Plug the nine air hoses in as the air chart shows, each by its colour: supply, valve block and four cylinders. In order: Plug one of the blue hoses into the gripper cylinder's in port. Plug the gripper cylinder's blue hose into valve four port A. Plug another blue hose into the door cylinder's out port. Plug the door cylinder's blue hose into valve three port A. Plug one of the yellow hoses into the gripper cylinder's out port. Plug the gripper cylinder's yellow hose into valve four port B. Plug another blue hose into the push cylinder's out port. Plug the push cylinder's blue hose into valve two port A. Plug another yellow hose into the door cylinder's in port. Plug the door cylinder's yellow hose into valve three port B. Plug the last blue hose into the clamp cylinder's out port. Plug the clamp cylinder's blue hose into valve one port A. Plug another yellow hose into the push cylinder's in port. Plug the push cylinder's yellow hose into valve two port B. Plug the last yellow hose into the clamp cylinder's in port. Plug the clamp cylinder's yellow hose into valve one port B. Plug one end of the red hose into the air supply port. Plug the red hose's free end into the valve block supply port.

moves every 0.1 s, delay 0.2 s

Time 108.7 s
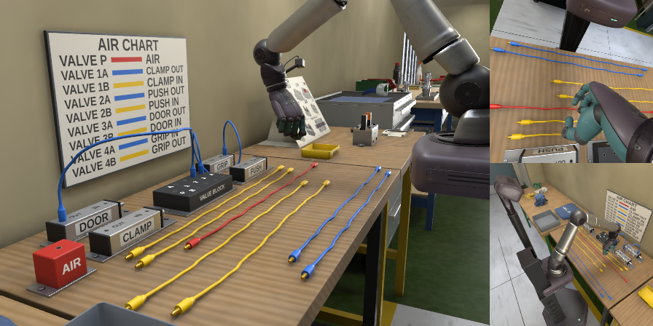C514 R532556555493591540560536428014t517526606i517568608m506543574r490540566l478539559e574451509

R517515528502485483500
R516517527502485482500e482524516
R516518525501485483500e485524518
R514517524501486484500e489522520
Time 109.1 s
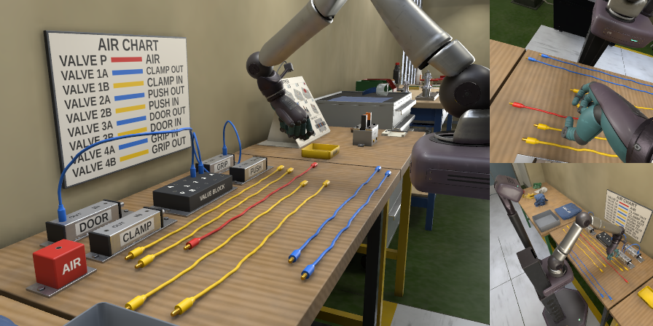C514 R538560566505591541579522442014t517526606i517568608m506543574r490540566l478539559e567458513

R512515520501488487500e492519517
R509511515501491490500e495515514
R507507509501494494500e497510509
R504503505501497497500e498505505
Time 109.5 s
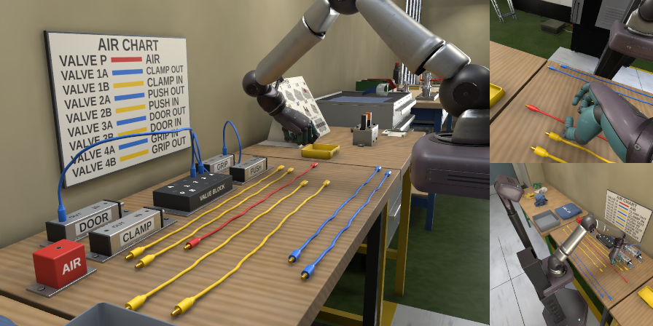C514 R543566575515589543590506457014t517526606i517568608m506543574r490540566l478539559e563466520

R502501501
hold
R501500499500500500500
hold
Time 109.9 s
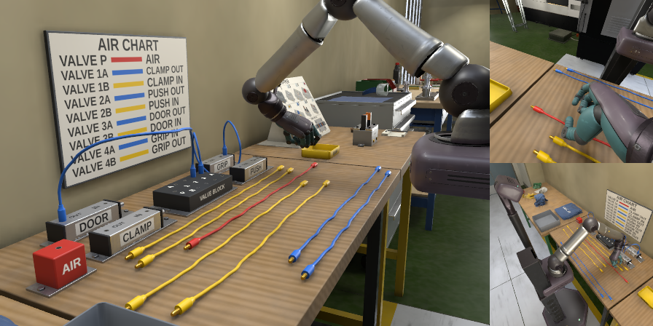C514 R545568577518587545593501462014t517526606i517568608m506543574r490540566l478539559e562468522

hold
R501499500
B508503500
B520507500
B530511500
B530511500
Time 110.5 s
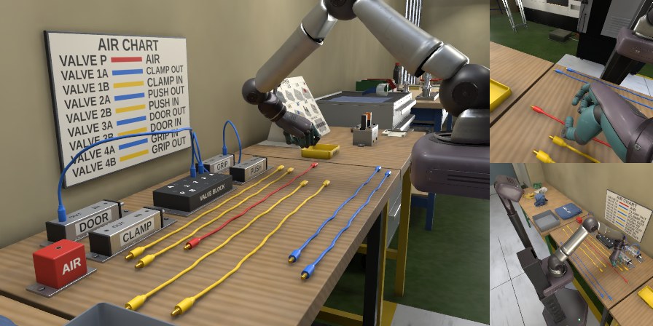C514 R544568577518588545593501462014t517526606i517568608m506543574r490540566l478539559e561468522

B519507500
hold
hold
hold
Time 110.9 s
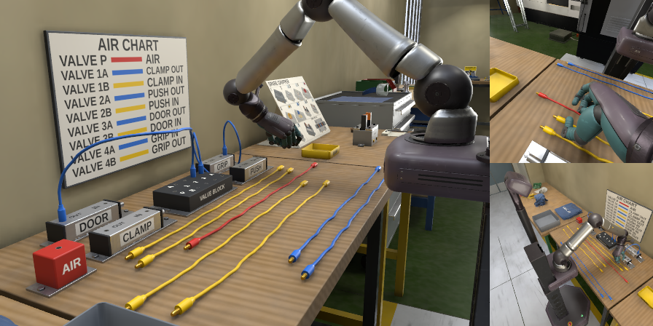C514 R531569579518587545593500462014t517526606i517568608m506543574r490540566l478539559e549468524

hold
hold
hold
hold
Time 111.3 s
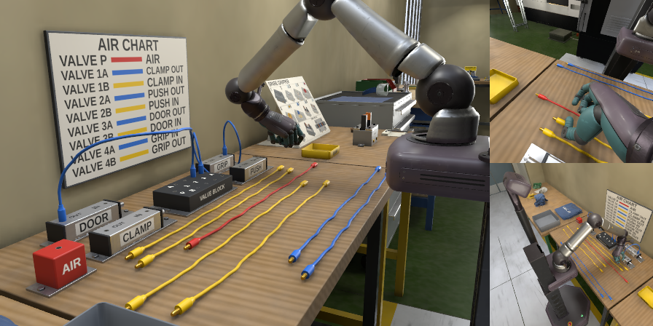C514 R533568579518587545593501462014t517526606i517568608m506543574r490540566l478539559e550468524

R501501500
R501507500
R501515500
R501522499
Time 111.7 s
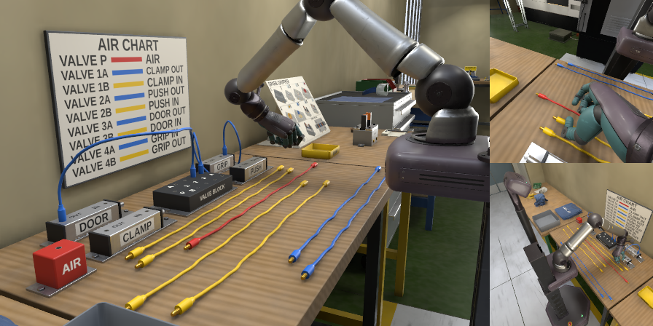C514 R532569579518587545593501462014t517526606i517568608m506543574r490540566l478539559e550468524

R501525499
R501522499
R501516500500500500500
R501509500
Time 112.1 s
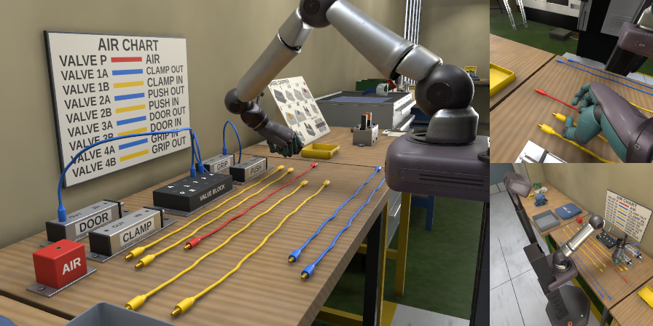C514 R532576579518587545593500462014t517526606i517568608m506543574r490540566l478539559e548472525

hold
hold
hold
R503505503500502500500t500501500i500499500
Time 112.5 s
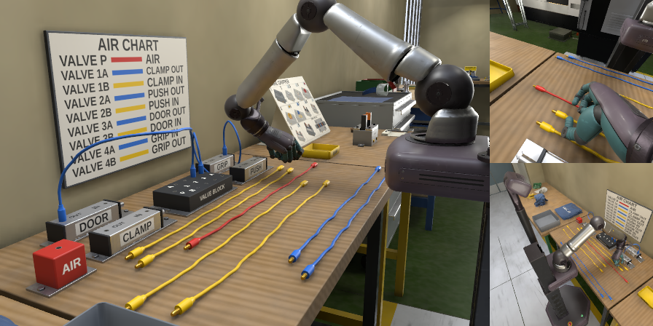C514 R532580579518587545592500462014t517526606i517568608m506543574r490540566l478539559e546474526

R505511506500504500500t500504499i501496499m500500499r500500499
R508517510500506500500t500502500i500497500m500500501r500501500
R508518511500506500500t500505498i501495498m500500499r500500499l500500499
R507518508500505500500t500499500i500500501m500500501r500500501l501500500
R505517505t500503499i501496499m500500499r500500499l501500499
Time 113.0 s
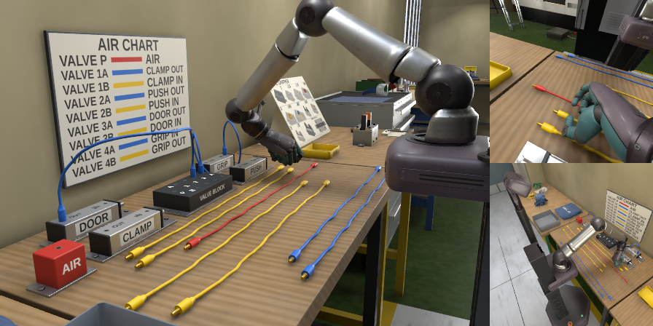C514 R534584581521587544590500457010t518529606i518565607m506543574r490540566l478539559e545479530

R506515501t500498501i500502501m500500501r500500501l500500501
R506512499t500499501
R505509498
R503506499
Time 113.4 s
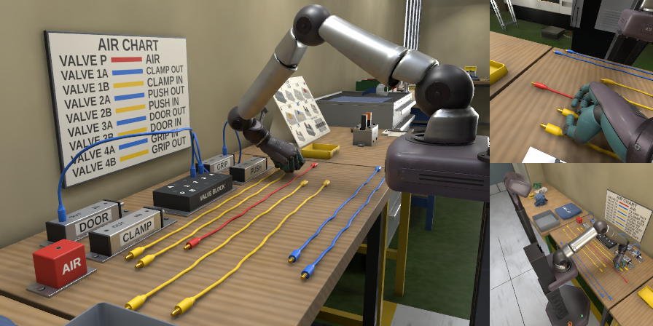C514 R536590583522587543589500454008t518530605i518563607m506543574r490540566l479539559e544483532

R502504499
hold
hold
Ri499500500
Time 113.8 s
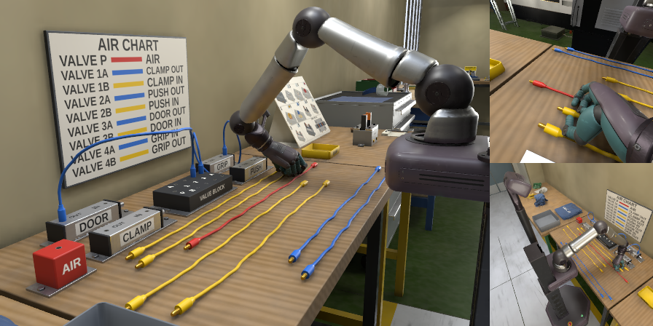C514 R536592582522587543589500454010t518529606i518565608m506543574r490540566l478539560e544484532

hold
hold
hold
Rt499505500i500495500
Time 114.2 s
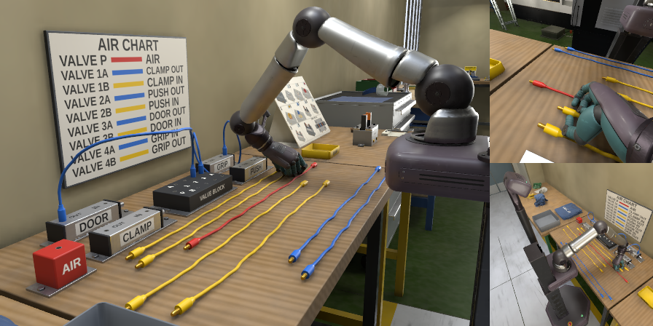C514 R537592582522587543589500455010t518529606i518565608m506543574r490540566l478539560e544483532

hold
Ri501495500
Rt500502500i501495500
Ri501494500
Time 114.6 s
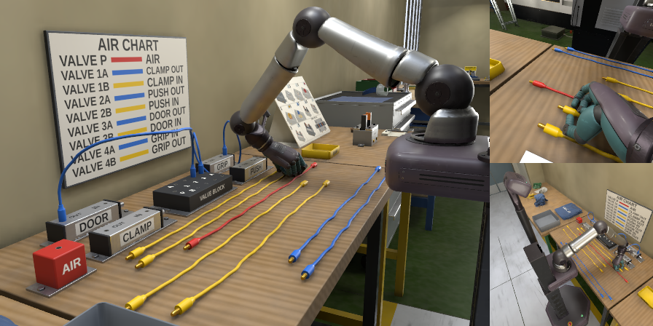C514 R537592582522587543589500455006t517532606i518563608m506543574r490540566l478539560e544484532

Rt501497500i500498499
Rt501505497i501492496m500500498r500500498l501500499
Rt501513493i502486492m500500497r500500497l501500497
Rt502517491i503483490m500500497
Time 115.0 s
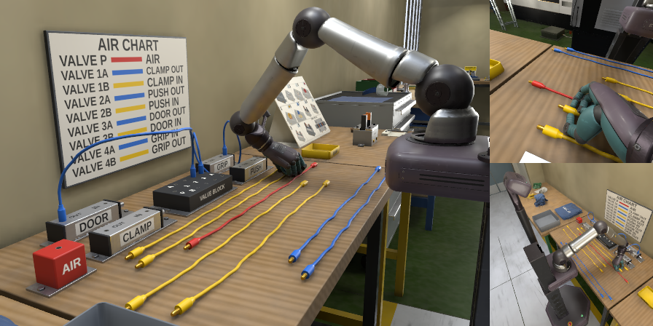C514 R537592582523587543589500454004t517533607i518560609m506543574r490540566l478539560e544484532

Rm500500497r500500497l501500497
Rm500500497r500500497
Rm500500497r500500497l500500498
R501498501t502515491m500500497r500500497l500500498
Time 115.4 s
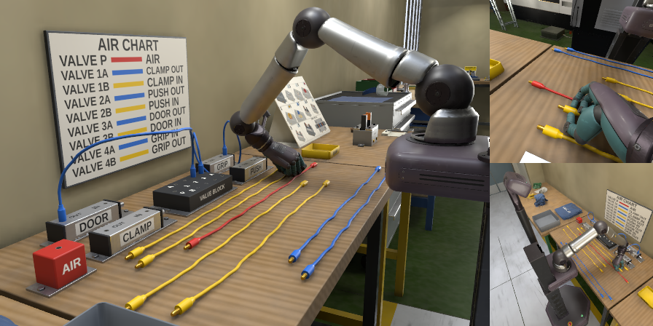C514 R537592582522587543589500454001t518535605i519559608m507543571r490540563l479539557e544484532

R500488500t502516491i502483490m500500497r500500497l500500498
R499476500500500501500
R492467498500503504500m500500497r499501498l500501498
R486466496499506508500
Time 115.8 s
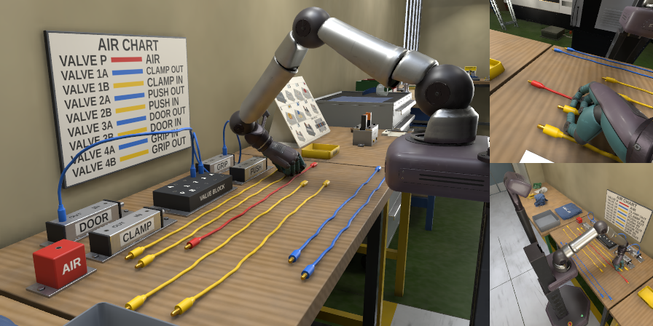C514 R536591582522587543589500454001t518535606i519559608m507543567r491540559l479539554e544483532

R481472496499510512500
R480479496498512515500m500501499r500501499l500501499
R480485496498514517500
R480488496498514518500
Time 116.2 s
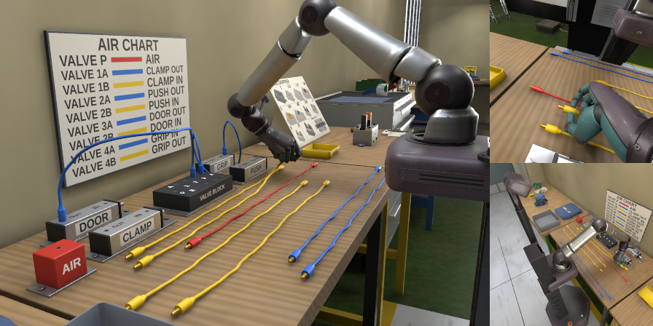C514 R532580581518589541586507449001t517535606i519559608m507543564r490541557l479540552e549476531

R479489495498514519500m500501499r500502499l500501499
R480490495498515519500
R480489494498515519500
R480490494498514518500
